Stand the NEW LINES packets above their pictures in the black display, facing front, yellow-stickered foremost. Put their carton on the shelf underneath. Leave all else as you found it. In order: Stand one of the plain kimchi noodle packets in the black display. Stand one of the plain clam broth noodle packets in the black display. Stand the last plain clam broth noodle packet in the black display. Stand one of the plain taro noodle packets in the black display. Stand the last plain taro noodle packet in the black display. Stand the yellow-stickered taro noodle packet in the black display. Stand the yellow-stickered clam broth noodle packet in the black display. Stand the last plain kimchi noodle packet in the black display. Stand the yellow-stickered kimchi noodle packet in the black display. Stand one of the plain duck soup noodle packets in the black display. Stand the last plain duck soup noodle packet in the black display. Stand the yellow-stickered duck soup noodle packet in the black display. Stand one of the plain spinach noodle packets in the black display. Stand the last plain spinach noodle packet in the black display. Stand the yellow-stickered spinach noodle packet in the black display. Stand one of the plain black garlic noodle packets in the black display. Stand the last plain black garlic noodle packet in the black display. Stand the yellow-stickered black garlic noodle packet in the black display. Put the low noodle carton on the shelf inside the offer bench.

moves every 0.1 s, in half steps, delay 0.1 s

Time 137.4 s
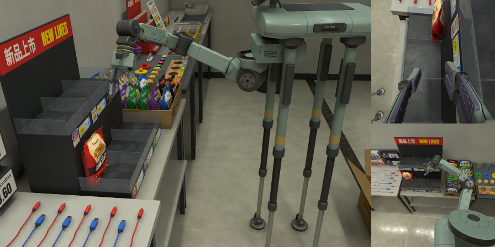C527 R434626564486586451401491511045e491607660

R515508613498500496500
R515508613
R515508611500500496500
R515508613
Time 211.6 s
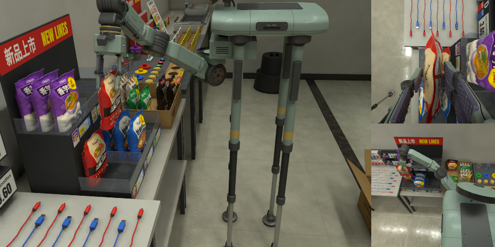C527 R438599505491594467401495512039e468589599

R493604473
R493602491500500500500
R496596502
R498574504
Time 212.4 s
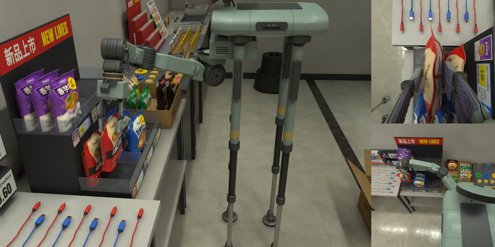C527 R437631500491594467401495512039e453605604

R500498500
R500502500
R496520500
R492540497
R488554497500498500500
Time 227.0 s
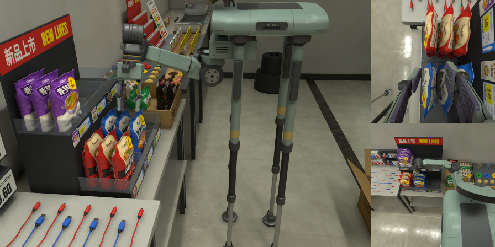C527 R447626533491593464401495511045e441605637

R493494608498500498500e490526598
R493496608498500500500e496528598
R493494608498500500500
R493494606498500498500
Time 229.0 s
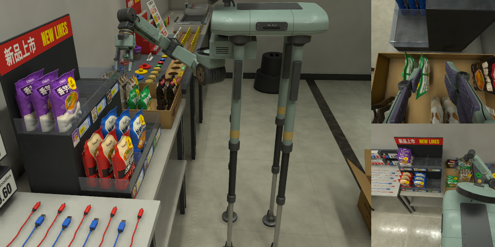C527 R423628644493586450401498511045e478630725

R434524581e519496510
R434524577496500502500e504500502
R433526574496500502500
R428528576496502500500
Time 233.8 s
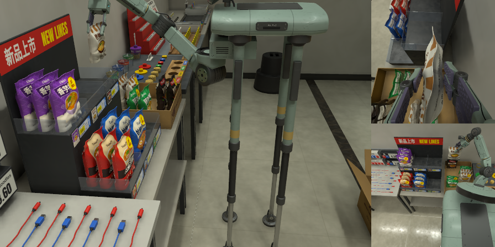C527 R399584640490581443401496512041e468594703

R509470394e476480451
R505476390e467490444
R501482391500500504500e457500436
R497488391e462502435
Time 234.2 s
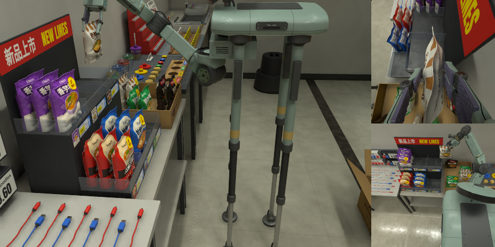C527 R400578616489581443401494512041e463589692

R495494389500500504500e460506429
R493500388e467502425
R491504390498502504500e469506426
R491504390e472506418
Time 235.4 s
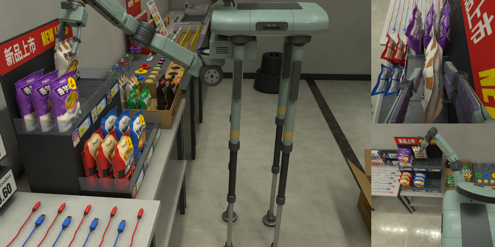C527 R395580549484581443401489512041e450589637

hold
hold
R500498500
hold
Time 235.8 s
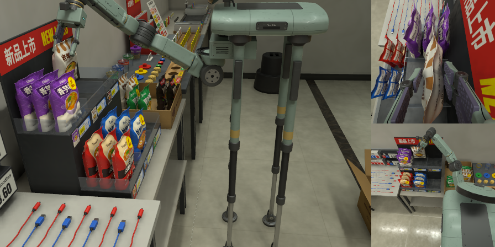C527 R394580547483580443401488512041e451589634

hold
R496518502
R492536503500498500500
R488548503
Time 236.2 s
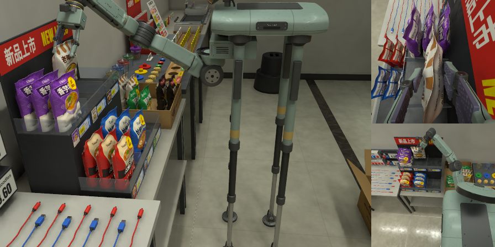C527 R394582547483581443402488512041e450589635

R488550503
R481548504500498500500
R475540505
R471526503
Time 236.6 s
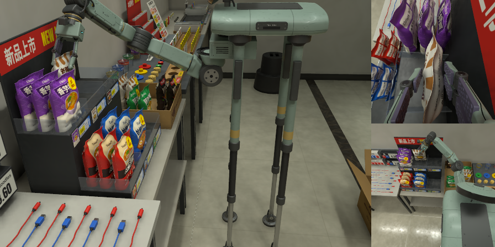C527 R390593548484580443401488511041e445596640

R473514503
R484508502
R494506501500500502510
R500502502500500500504
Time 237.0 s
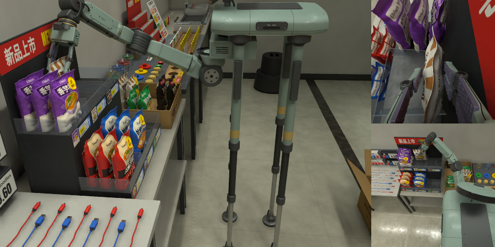C527 R385596548484580443401488510042e444598639

R500502502500500500500
R500500500
R500496500
R505476511
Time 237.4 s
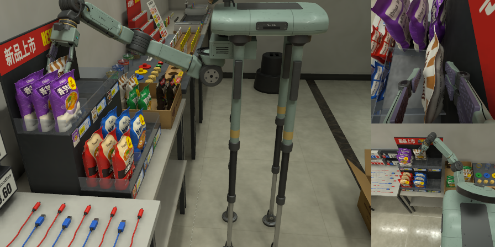C527 R385596549484580443401488510046e444598640

R509454523
R512428536
R517416540
R529410546
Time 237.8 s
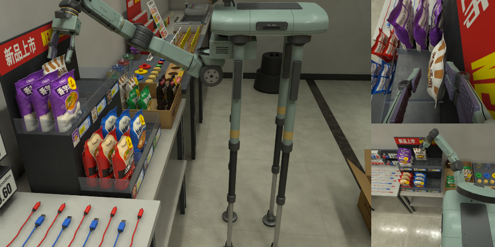C527 R387585554484580443401488510046e447593639

R541420545
R564450540500500498500
R585486530e488510581
R594518523500500498500
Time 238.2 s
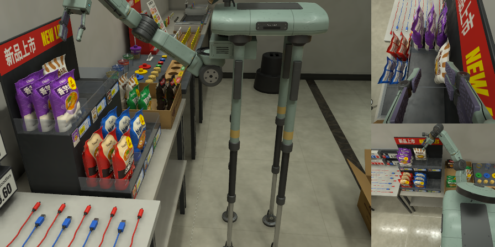C527 R399571563484580443401488511046e452585644

R598540520500500496500
R594550525
R588556537498500496500
R578558552
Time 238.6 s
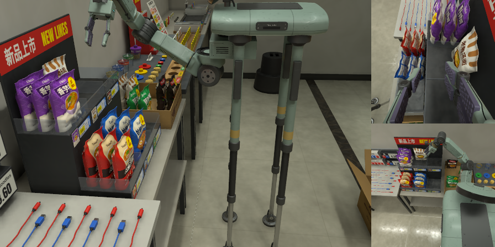C527 R419579568484580443401489511046e449591663

R567560566501498494500
R553558577501498494500
R538554585e509558580
R527552592500500496500e513564578
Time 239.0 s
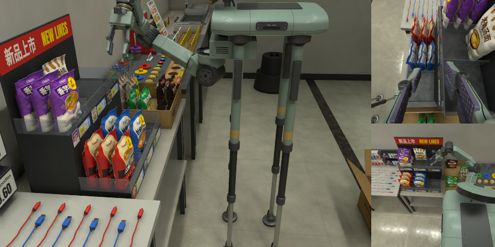C527 R433591583486580442401491512046e450601683

R518552599501500494500e519568579
R510548600e523568573
R506550601
R500548599500498496500
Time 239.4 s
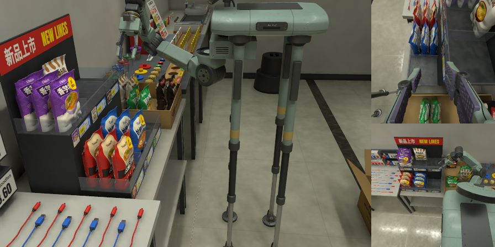C527 R437602604487580442401493512046e454616700

R494550600e555552575
R488550597502500496500e567542577
R484550599e572534569
R479548594500500496500e566538556
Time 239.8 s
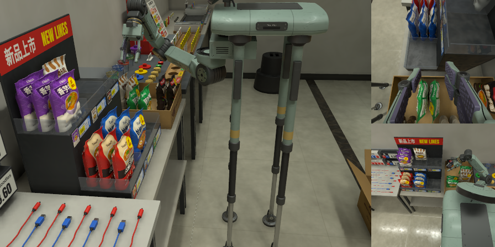C527 R435614628489581442401495512046e469630719

R472548595e572526553
R466546595e563524542
R463546592502500498500e556516533
R459548592e545516528
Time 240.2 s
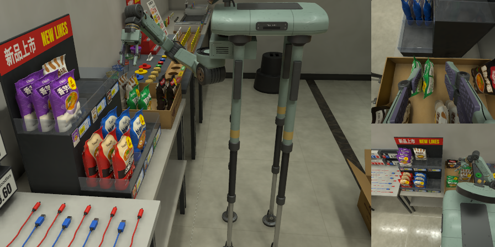C527 R429623646490580441401497511046e480635727

R459546588500502498500e546504522
R459546588500502498500e538506519
R459544588502500498500e527500513
R457544586502500498500
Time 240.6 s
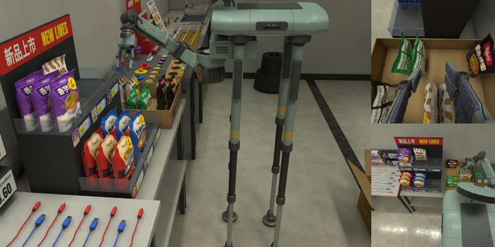C527 R421633666492580441401498512046e490638732

R462540580502502498500e515496508
R470534565500502498500
R478522546
R487514523
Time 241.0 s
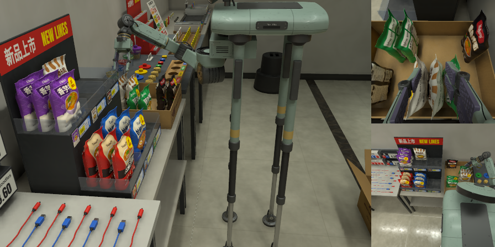C527 R413641682493580441401500512046e494638733

R495504505
hold
hold
hold
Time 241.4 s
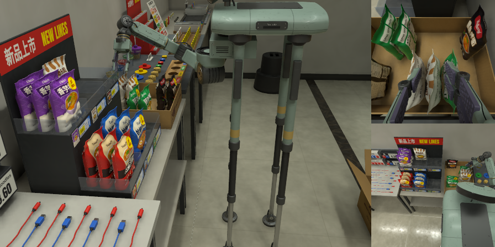C527 R412642684493581441401500512046e493639733

hold
R500522500
R502546500e525498511
R502560500500498500500
R502558500
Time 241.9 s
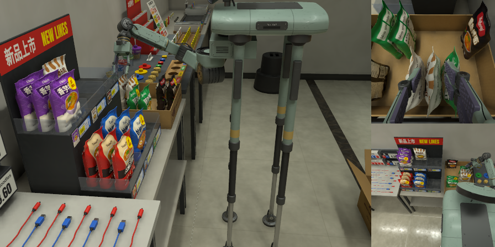C527 R412647684493581442401500512046e495639734

R500554500
R500546500
R500530500
R502516500
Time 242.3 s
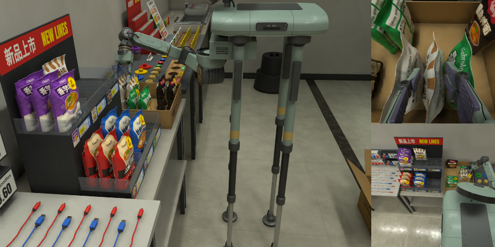C527 R412658684493581441401500511046e498645734

hold
R500502500
R500502500500500500493
hold
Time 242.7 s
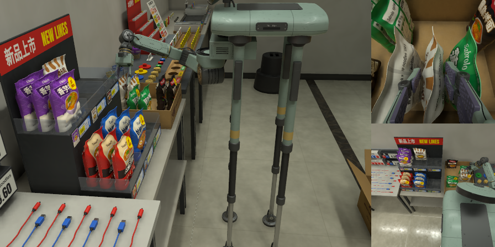C527 R413660684493581442401500511046e499646735

R500500500
hold
R500496500
R500476498
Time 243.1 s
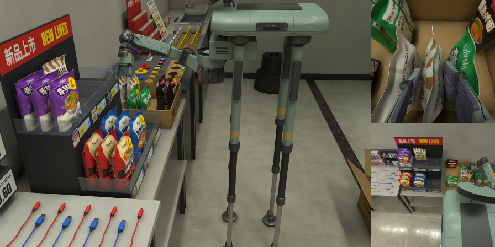C527 R413661684493581441401500511042e499647735

R498448496
R499422488
R499408478
R496404465
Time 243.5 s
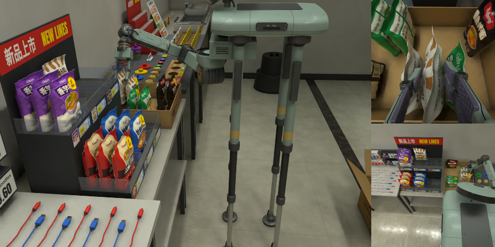C527 R412650682493581442401500511041e496641734

R495402455
R494408447
R493410439500500502500
R494418435
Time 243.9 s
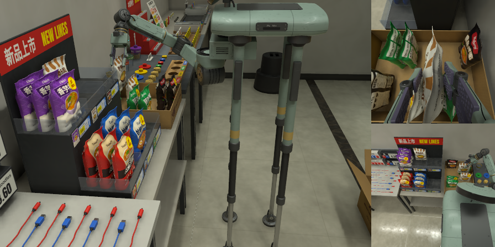C527 R411630673493581442401500511042e489627731

R494420431
R493420429
R492420431e468438462
R494418431e471436458
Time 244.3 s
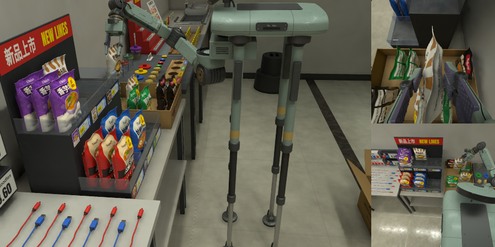C527 R410612659493581442401499511042e481615724

R494420431500500502500
R494420431
R494418431
R494420429
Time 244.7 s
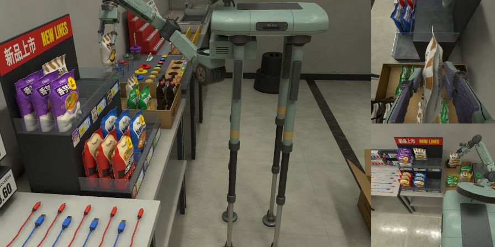C527 R408594644493581442401499511042e474601714

R493426425500502502500
R492444414e467464436
R492462402e460482435
R492482398498500502500e455498436
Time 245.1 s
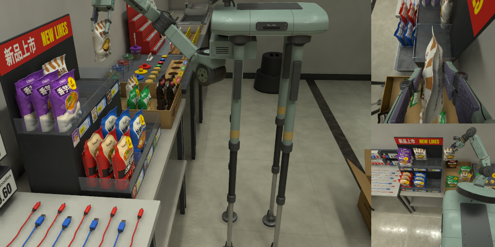C527 R407579627492581443401498512042e467590699

R493490394e458502434
R492498396500500504500e458506434
R492502396e460508433
R491506392
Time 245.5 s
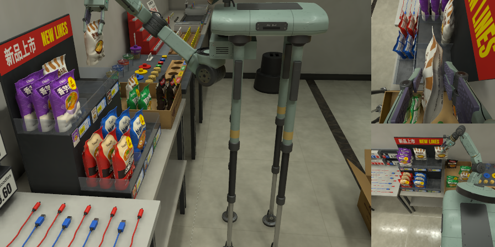C527 R405576604491581442401497512042e458589684

R491506394e473502424
R493506394e472506418
R492506396500502502500e482502419
R492506396e486502414
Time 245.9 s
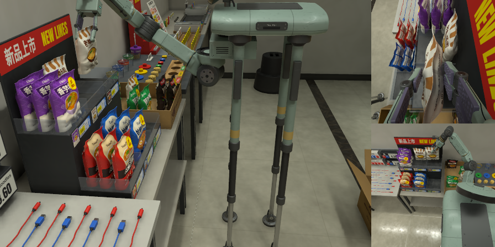C527 R403578581491581442401497511042e451590667

R493504394e491504406
R492504400498500504500e496500413
R491504408
R493504429
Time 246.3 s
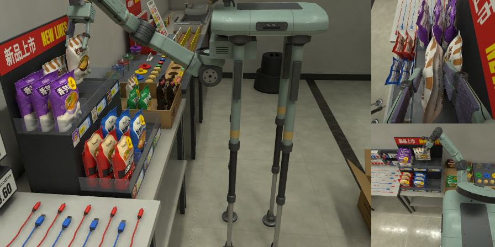C527 R401579558490581442401496512042e449590647

R496502449
R497500475
hold
hold
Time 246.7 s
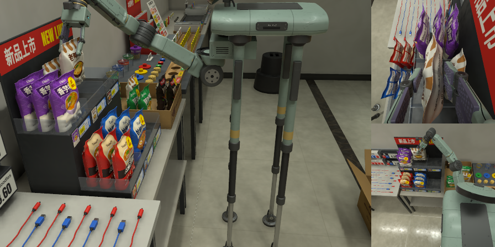C527 R400580546489581442401495512042e450589635

hold
R498520500
R494542497
R488556499500498500500
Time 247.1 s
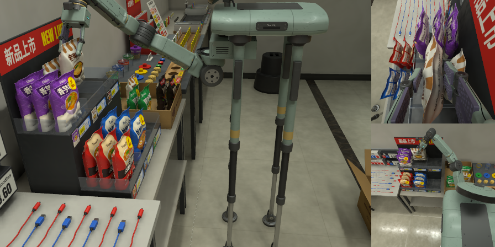C527 R400581546488581442401495512042e449590637

R488558499
R488552499500498500500
R488538501
R492520501
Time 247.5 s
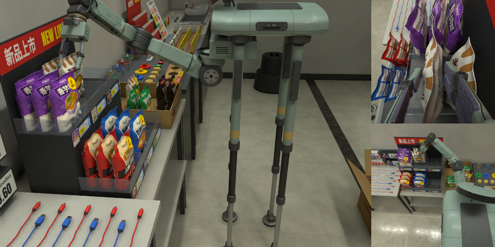C527 R397593546489581442401494511042e445597642

R498510500502500500510
R500502500502500500504
R502496502
R502478514
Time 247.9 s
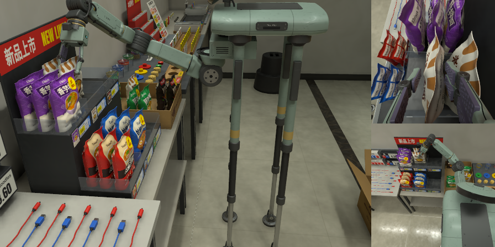C527 R396596546489581442401494511046e444599643

R505456529
R509430541
R512418554
R516430570
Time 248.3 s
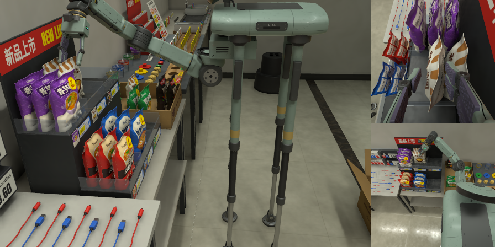C527 R397587551489581442401494511046e446594644

R518452587500500498500
R521490595
R522526597502500498500
R522548597504500498500
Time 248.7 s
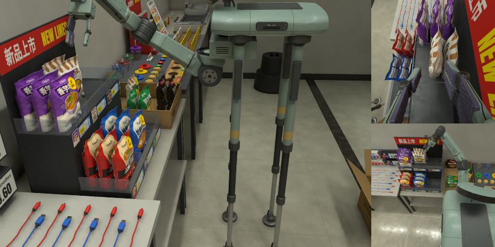C527 R401577569489581442401495511046e449590655

R525556596e495552604
R525558596502500496500e500558597
R523556593502500496500
R523556591504500497500
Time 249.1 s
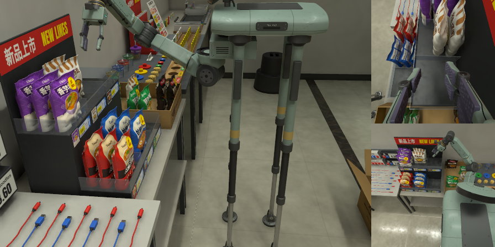C527 R407588590489582444401495512046e449601679

R525556594
R525556596
R523556593502498496500e546536586
R523558593504498497500e554530583
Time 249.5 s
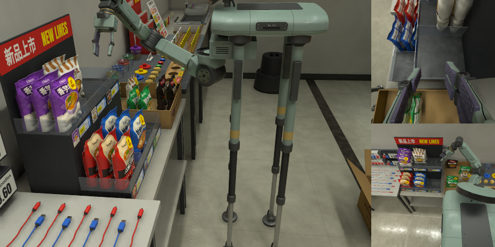C527 R412600610490583445401496512046e454612698

R523556593504500497500e548542570
R521556593e554542567
R519556595502500496500e566532568
R519554595e567530561
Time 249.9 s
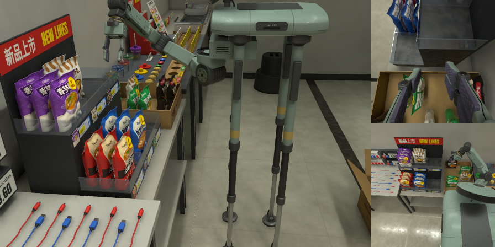C527 R417612630491584446401497512046e466621715

R517552593504500498500e572522555
R513554592504500498500e567528546
R515554596e573522543
R513556596502500496500e576520539
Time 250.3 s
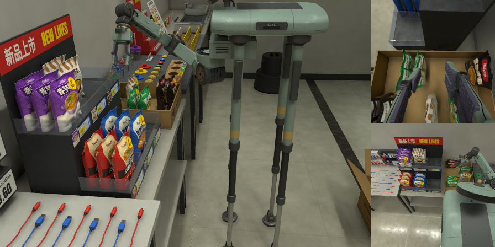C527 R421625653492585448401498512046e486629729

R513552596504500497500e577506533
R509550590e569506527
R508546584e554510519
R508538567502502498500e545506513
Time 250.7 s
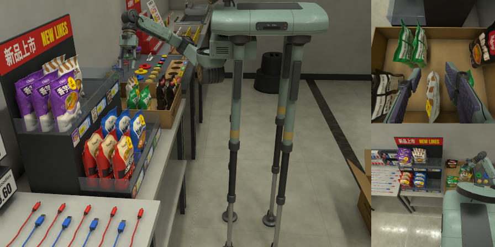C527 R424635671494586449401499512046e498630734

R506526547e535490508
R503514523e522488505
R499504506502500500500
hold
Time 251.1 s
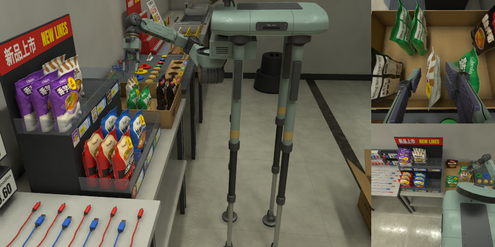C527 R425641682494586450401500513046e506630736

R500500500
R500502500
R500522500
R500544500500498500500
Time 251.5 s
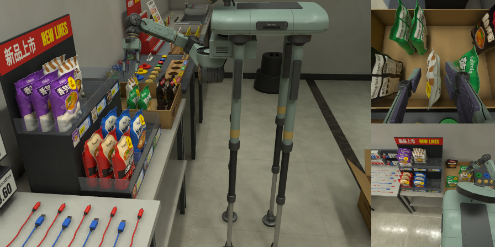C527 R425642682494587450401500513046e506630736

R500558500
R500562500500498500500
R500554500
R502546500
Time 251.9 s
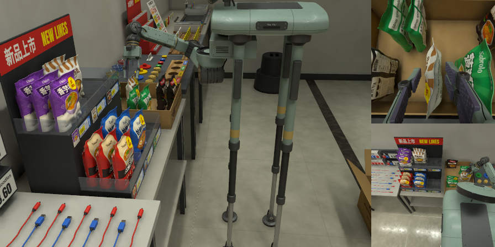C527 R425653682494586450401500511046e507637737

R502528500
R500514500
R500504500
R500502500
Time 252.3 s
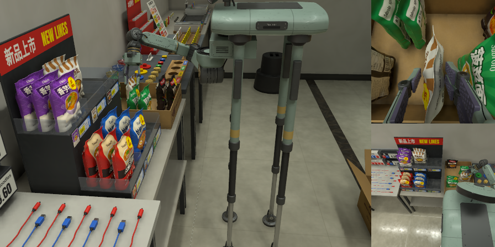C527 R425660682494586450401500511046e509641737

R500500500500498500493
hold
hold
hold
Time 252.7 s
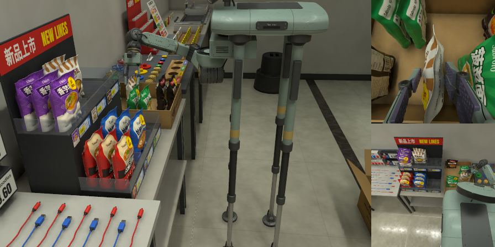C527 R425660682495587450401500510043e509641737

hold
hold
R500496500
R500476500
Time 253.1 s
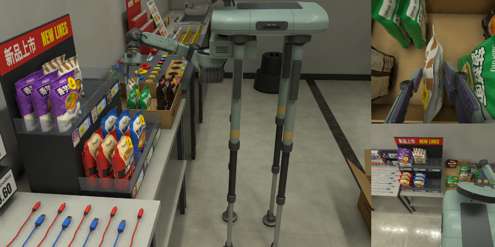C527 R425660682495587450401500510041e509641737

R500450498
R499422494
R499404488
R498396480
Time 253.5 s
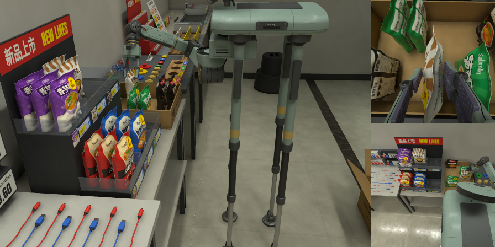C527 R425648681495587450401500510041e506636737

R497396471
R497400461e472428481
R496406451500502500500
R493412439
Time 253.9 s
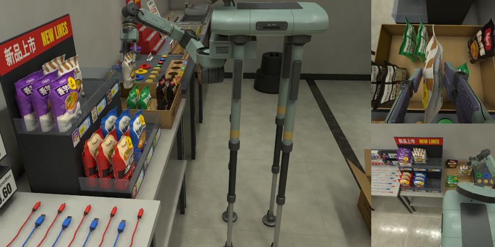C527 R424625674495587450401500510041e500621734

R493418429500500502500
R491426420
R492432418
R492430416500500502500
